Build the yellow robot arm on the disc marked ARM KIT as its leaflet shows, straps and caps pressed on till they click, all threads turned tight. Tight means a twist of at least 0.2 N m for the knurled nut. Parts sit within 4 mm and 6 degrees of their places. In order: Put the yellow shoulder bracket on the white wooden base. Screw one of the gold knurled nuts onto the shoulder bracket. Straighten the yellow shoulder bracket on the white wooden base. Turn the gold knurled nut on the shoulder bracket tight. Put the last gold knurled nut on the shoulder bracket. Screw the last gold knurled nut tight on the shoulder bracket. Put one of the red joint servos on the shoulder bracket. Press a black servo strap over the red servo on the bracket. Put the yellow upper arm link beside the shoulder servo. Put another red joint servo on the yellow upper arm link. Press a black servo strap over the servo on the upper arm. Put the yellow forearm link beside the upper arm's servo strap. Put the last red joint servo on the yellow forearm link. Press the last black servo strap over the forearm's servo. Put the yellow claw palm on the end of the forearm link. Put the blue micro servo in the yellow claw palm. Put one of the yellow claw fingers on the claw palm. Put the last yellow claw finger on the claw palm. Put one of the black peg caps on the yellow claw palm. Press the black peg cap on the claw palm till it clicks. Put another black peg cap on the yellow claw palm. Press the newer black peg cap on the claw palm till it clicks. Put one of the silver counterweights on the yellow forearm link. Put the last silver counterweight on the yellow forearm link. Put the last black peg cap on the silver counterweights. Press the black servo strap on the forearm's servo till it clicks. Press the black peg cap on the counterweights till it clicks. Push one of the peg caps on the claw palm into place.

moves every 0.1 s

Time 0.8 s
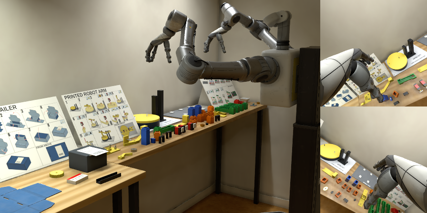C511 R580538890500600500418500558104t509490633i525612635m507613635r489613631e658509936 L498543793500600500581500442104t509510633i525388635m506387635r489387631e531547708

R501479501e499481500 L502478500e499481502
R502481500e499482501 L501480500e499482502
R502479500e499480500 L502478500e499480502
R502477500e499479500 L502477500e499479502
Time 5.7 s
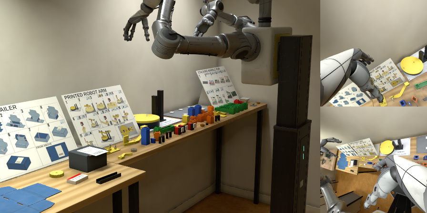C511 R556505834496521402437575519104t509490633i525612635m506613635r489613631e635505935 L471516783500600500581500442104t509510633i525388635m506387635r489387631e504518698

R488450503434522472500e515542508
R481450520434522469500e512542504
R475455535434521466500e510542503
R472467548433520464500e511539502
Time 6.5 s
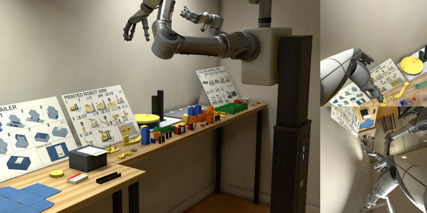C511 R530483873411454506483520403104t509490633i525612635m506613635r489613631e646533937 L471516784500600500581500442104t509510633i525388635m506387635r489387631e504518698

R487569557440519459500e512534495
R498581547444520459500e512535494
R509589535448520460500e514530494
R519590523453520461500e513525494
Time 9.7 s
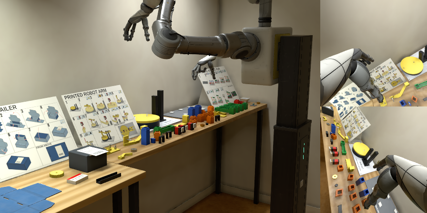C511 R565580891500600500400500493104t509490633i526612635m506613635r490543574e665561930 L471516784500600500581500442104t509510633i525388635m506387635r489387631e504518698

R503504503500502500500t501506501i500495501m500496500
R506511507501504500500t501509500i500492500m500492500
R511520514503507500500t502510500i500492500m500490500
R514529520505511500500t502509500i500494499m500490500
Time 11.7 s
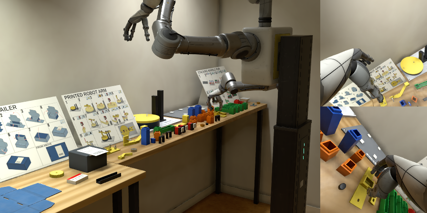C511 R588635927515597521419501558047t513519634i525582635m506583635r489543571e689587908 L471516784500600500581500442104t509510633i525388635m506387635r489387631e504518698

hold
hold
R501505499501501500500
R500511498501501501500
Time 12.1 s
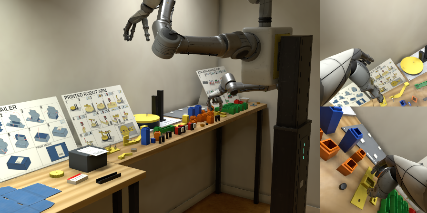C511 R588637927515597521419500559047t513519634i525582635m506583635r489543571e689588907 L471516784500600500581500442104t509510633i525388635m506387635r489387631e504518698

R500512499
R501509500
R501506500
R501504499t500501500i500498500m500499500
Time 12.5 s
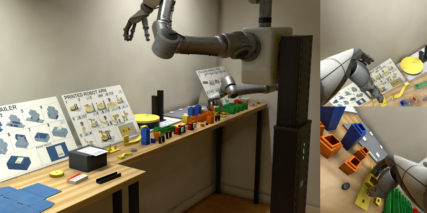C511 R588641927515597521419499559047t513519634i525582635m506583635r489543571e689589905 L471516784500600500581500442104t509510633i525388635m506387635r489387631e504518698

R501503499t501504500i500495500m500496500
Ri500495500
Rt501504500i500495500m500496500
Rt501503500i500495500m500496500
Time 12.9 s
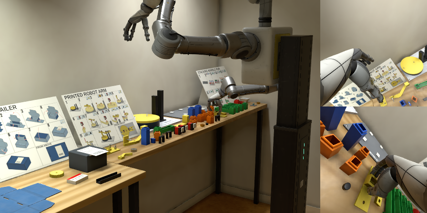C511 R587641927514597521419499559038t514523634i525577635m506578635r489543571e689590905 L471516784500600500581500442104t509510633i525388635m506387635r489387631e504518698

Rt500499500i500495500m500496500
Rt500498500i500495500m500496500
Ri500495500m500496500
Ri500495500m500496500
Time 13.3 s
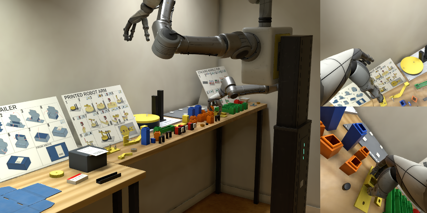C511 R587641927514597521419499559035t514521634i525572636m506573635r489543571e689590905 L471516784500600500581500442104t509510633i525388635m506387635r489387631e504518698

Ri501495500m500496500
Ri501495500m500496500
R502500500i500499500m500496500
R501493500m500496500
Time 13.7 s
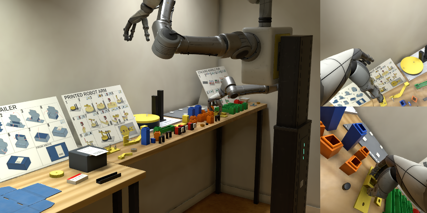C511 R588641927515597521419499559033t514520634i526569636m506569635r489543572e689590905 L471516784500600500581500442104t509510633i525388635m506387635r489387631e504518698

R500483499t500503500i500498500m501500500e496493508
R492472494500497500500t501515498i499492498m500495498r500500498e490490513
R483465486500493500500t503527494i498487496m500490495r500500497
R473460479500489499500t503534490i497483494m499485493r500500497
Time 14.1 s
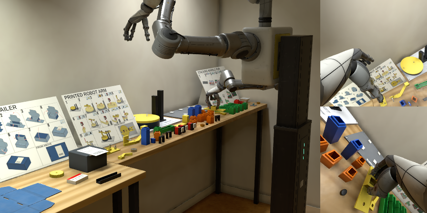C511 R582629923513597523415499553029t514523634i525568636m507568635r489543569e686587909 L471516784500600500581500442104t509510633i525388635m506387635r489387631e504518698

R465458474500486499500t503533490r500500497
R461458471500484500500t503534489i497481493m499484493r500500497
R459461469499483500500t503533489r500500497
R457465467499483500500t503533489r500500497
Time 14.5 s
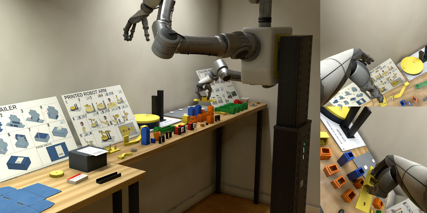C511 R564612910508596525405500532028t514524634i525568636m506567635r489544565e669584916 L471516784500600500581500442104t509510633i525388635m506387635r489387631e504518698

R456468466499483500500t503533489r500501497e447490511
R455468466499482500500t503533489r500501497
R455469466499481500500t503533489
R455469466499481501500t503533489r500501498
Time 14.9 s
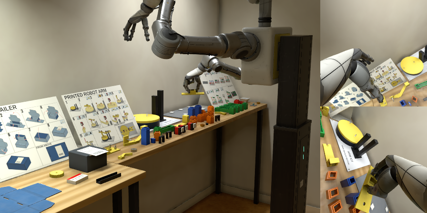C511 R544599896502596526400501505028t514524634i525568636m506567635r489545562e646579919 L471516784500600500581500442104t509510633i525388635m506387635r489387631e504518698

R455470466499482501500t503533489
R455470467499482501500t503533490r500501499
R454472466499481501500t503533490r500501499
R453481465499481501500t502533489
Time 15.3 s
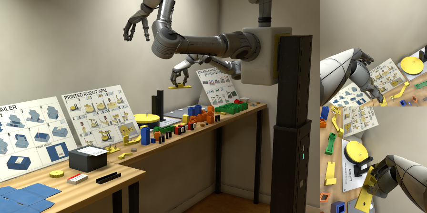C511 R523587881494596526403501477028t514524634i525568636m506567635r489546560e623572918 L471516784500600500581500442104t509510633i525388635m506387635r489387631e504518698

R451490464499480501500t502533489
R450498463499480501500t502533490
R450504463499480501500t502533490
R450507463499480501500t502533490
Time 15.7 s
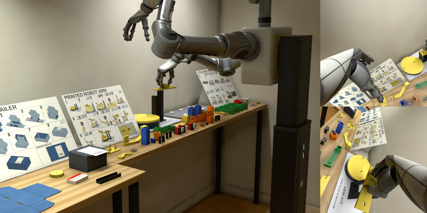C511 R501587865488597523414502449028t514524634i525568636m506567635r489546560e602565910 L471516783500600500581500442104t509510633i525388635m506387635r489387631e504518698

R450508464499480502500t502533490
R451513465499480502500t502533490m499485494
R454520467499481502500t502533490
R464532473499485502500t502533489
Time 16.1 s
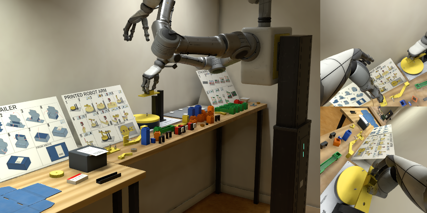C511 R479594849482597518432501426028t514523634i525568636m506567635r489546560e585559896 L471516783500600500581500442104t509510633i525388635m506387635r489387631e504518698

R475542481499489502500t502533489i498481493
R484543489499493502500t502533489
R490538493500496502500t502533489
R494530495500497501500t502533490
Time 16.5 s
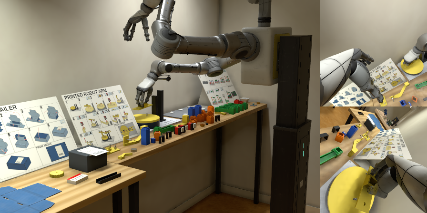C511 R472612844480597516440501420027t514524634i527568636m506567635r489546560e579563885 L471516784500600500581500442104t509510633i525388635m506387635r489387631e504518698

R497523497t502533490m500485493
R499517500t502533490
R501512500t501530491i496483494m500486494
R502507501500500501500t500523494i497486495m500489495r500501500
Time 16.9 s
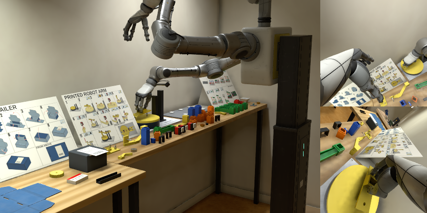C511 R471619843480597515441500419028t514524634i526568636m506567635r489546560e579565881 L471516783500600500581500442104t509510633i525388635m506387635r489387631e504518698

R502504501t500523494
Rt500523494
R502500500t500524494
R502500500t500524494
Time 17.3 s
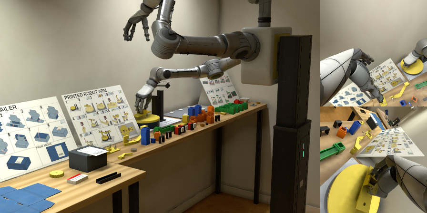C511 R471620844479597515441500419028t514523634i527567636m507567635r489547560e579566880 L471516783500600500581500442104t509510633i525388635m506387635r489387631e504518698

Rt500524494i497486496
Rt500524494
Rt500524494
Rt500524494
Rt500524494
Rt500524494
Rt501524494
R502499501t501524494
Rt501524494
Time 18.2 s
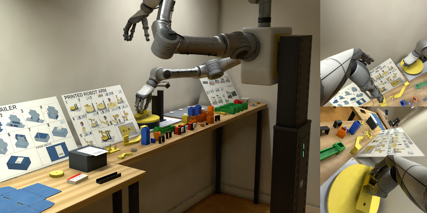C511 R471620844479597515441500419028t514523634i527567636m506567635r489547560e579566880 L471516783500600500581500442104t509510633i525388635m506387635r489387631e504518698

Rt501524494
Rt501524494
R501498500499503500500t501524494
R499498499497508500500t501524494
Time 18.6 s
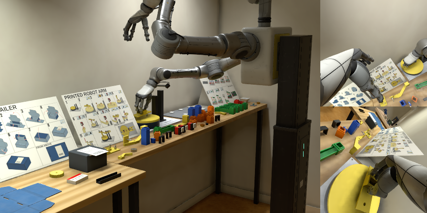C511 R471620844480597515438499421028t514523634i527567636m506567635r489547560e579566881 L471516783500600500581500442104t509510633i525388635m506387635r489387631e504518698

R498500499497508500500t501524494i497486495
R500503500t501524494
R501504500500501501500t501524494
R502504500t501526493i497485495
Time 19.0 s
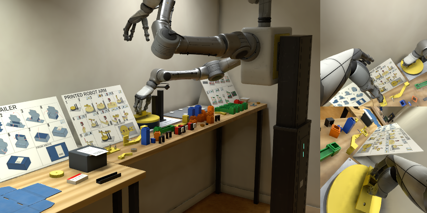C511 R470622844480597514434497425028t514523634i527567636m507567635r489547560e579568879 L471516783500600500581500442104t509510633i525388635m506387635r489387631e504518698

R502504500t501528493m500488495
R502504500t501528493
R502504500t501527492i496484494
R503504500t501527492
